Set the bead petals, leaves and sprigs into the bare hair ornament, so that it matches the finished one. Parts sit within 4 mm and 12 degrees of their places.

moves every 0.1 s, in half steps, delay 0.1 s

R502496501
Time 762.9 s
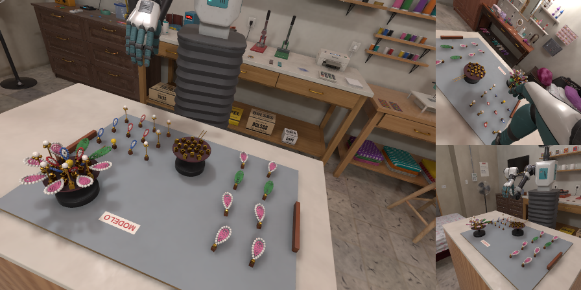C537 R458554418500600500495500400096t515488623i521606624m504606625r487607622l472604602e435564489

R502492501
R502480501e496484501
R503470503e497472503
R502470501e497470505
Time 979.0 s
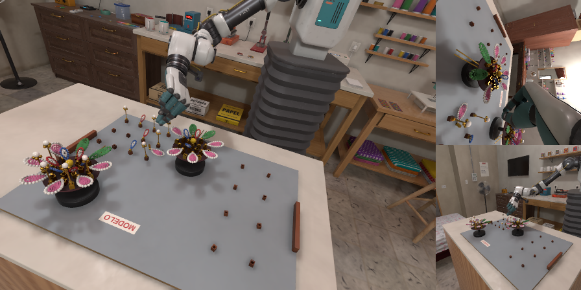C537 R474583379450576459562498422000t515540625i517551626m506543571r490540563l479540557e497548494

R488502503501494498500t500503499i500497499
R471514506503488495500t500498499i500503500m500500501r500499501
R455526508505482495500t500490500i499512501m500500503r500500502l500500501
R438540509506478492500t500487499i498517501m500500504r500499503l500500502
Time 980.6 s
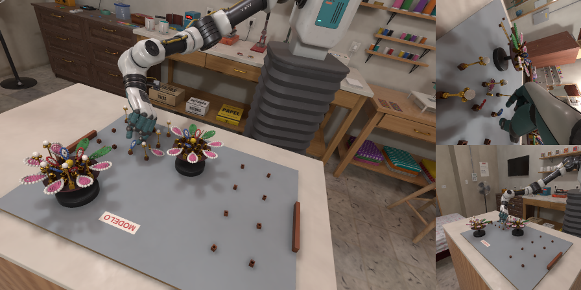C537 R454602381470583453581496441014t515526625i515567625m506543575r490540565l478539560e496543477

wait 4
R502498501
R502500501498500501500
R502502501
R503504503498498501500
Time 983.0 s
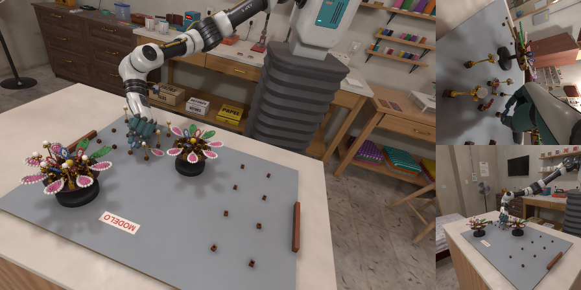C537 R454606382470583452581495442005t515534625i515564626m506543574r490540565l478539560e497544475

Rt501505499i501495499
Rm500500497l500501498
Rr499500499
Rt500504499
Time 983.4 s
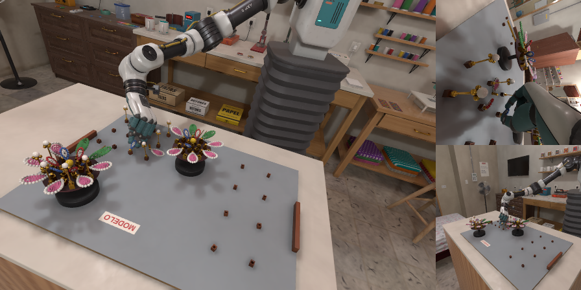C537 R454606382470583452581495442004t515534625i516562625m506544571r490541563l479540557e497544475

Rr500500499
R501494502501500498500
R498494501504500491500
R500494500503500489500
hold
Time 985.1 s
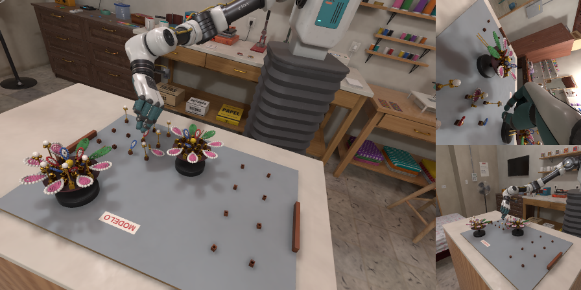C537 R461590381469585457573493432000t515541624i516557626m506543574r490540565l478539560e492541487

R560462492498522499500t500499500i500496499
R528484495t500502499i501496498m500500498r500501499l501500499
Rt500503499i500496499m500500497r500501498l501501498
hold
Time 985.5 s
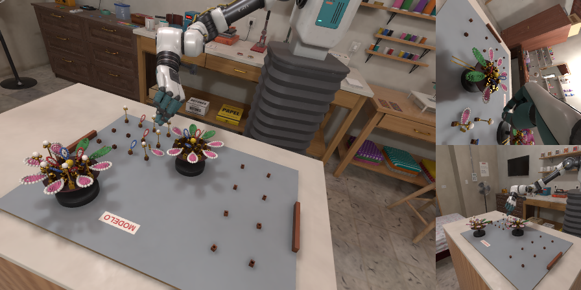C537 R473583379463585462562492422000t515540624i516553625m506543574r490540565l479539560e493543493

Rm500500498r500500498l500500498
hold
Rm500500499l500500499
hold
hold
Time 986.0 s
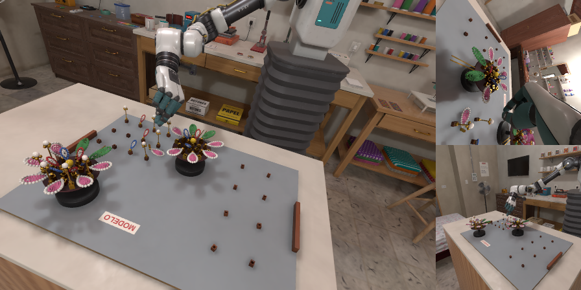C537 R473583379464585462562492422000t515541624i516553626m506543571r491540563l479540557e493543492

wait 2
R496500501500498500500
R486506504501494502500
R464522506501486504500t500499500i500501500
R444538509502476506500t500492500i499508500m500500502r499500502l500500502
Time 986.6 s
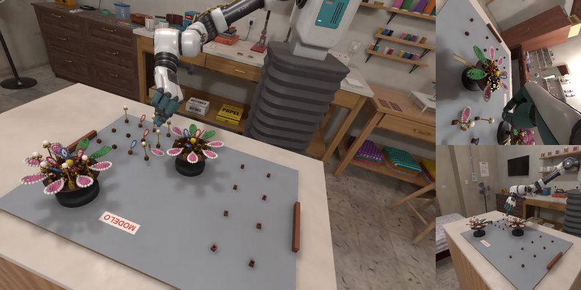C537 R471584379464585461564492423000t515541624i516553626m506543571r491540563l479540557e493542492

R432552510502472508500t500487500i498516500m500500504
R432560510500472508500t500488500i499512499
R453556509500478506500t500492500r500500502l500500501
R474546505499486504500i500502500
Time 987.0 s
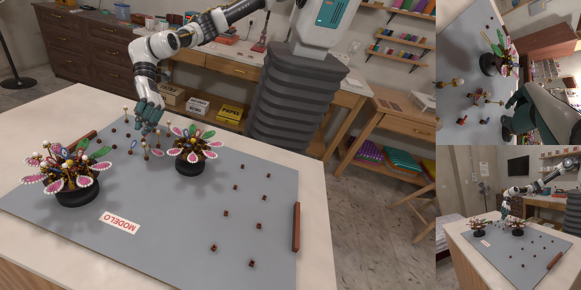C537 R456596381468583455578496437011t515529624i515565625m506543574r490540565l479540559e494542481

R491530505501494502500
R499514504
R503502503
hold
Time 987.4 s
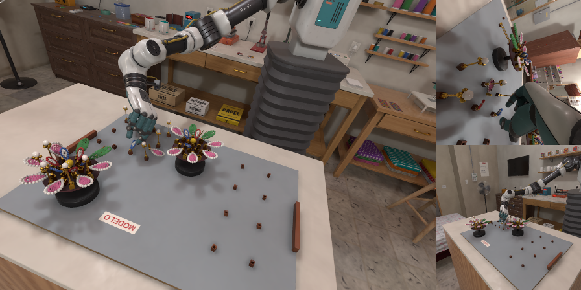C537 R454602381470583454581497441013t515527624i515567626m506543575r490540566l478540559e496543477

hold
hold
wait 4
R502498501
R502500501498498501500
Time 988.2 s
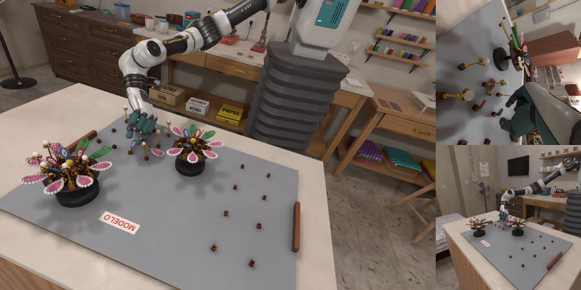C537 R454603381469583454580497441013t515527624i515567626m506543575r490540566l478540559e496543477

R503502503
R503504503
R503508503
R504508501
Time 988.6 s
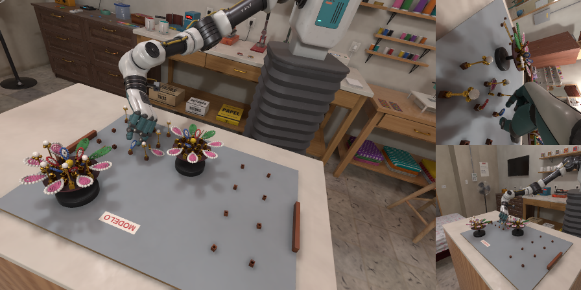C537 R454604382470583453581496442013t515527624i515567626m506543575r490540566l478540559e497544476

R504506501
R502504501
hold
hold
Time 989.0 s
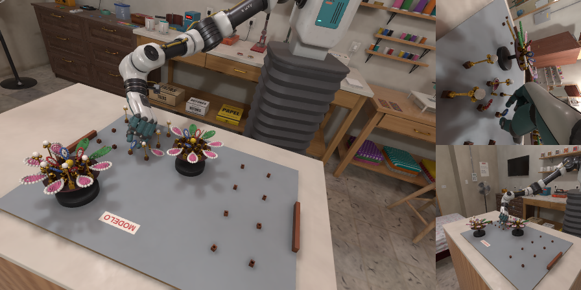C537 R454606381470583453581496441013t515527624i515567626m506543575r490540566l478540559e497544475

R505496503
Rt500505500i500494500
hold
Rt500505500i500494500
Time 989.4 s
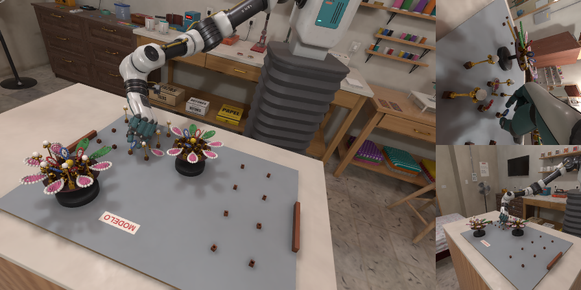C537 R454606382470583453581496442008t515530624i515563626m506543575r490540566l478540559e497544475

R502496501t500504500i501493500
Rt500504500i501493500
Rt500502499i501496498m500500499r500500499
Rt500504499i501495498m500500498r500500498l501500499
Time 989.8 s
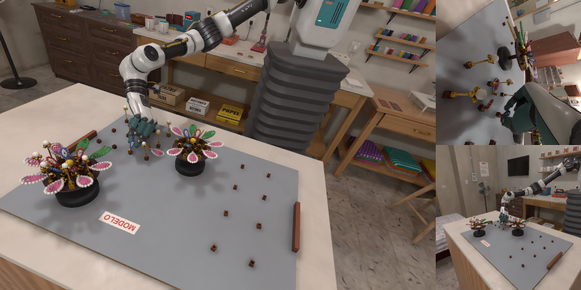C537 R454606382470583453581496441001t515534624i516556626m506543574r490540566l478540559e497544475

Rt500504499i500497499m500500497r500500497l501500498
Rm500500497
Ri500498500
Rl500500499
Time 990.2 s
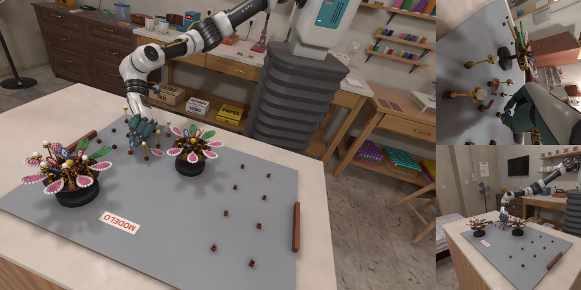C537 R454606382470583453581496441000t515536624i516554625m506544571r490540563l479540557e497544475

Rt500501500i500500499
Rt500496500i500505500m500500501r500500501l500500501
Rt500492501i499511501m500500502r500500502l500500502
Rt500491500i499513501
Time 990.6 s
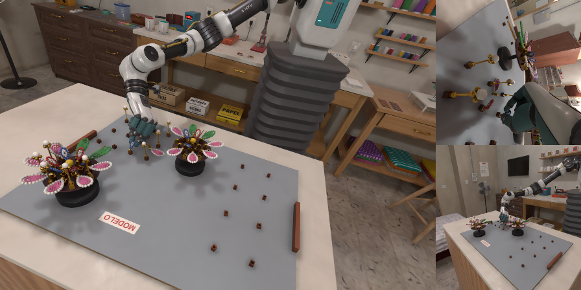C537 R454606382470583453581496441000t516535624i516556624m506544571r490540564l479540557e497544475

Rm500500502r500500502
Ri499504500m500500502l500499501
hold
hold
R502494501
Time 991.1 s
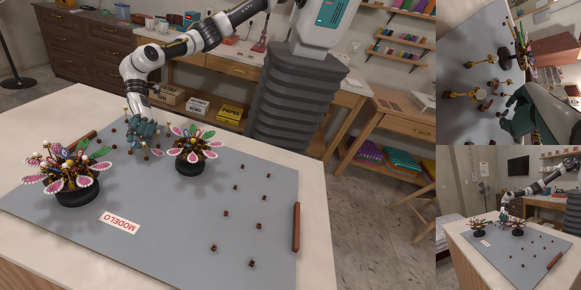C537 R454606382470583453581496441013t515527624i515567625m507543574r490540566l478539560e497544475

R502492501
R504490501
R505492503
hold
hold
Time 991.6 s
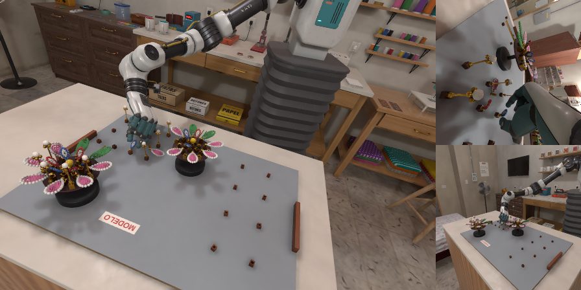C537 R454605381470583453581496441013t515527624i515567625m507543574r490540566l478539560e497544476

hold
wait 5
R502496501500498500500
R502498501
R502498501499500498500
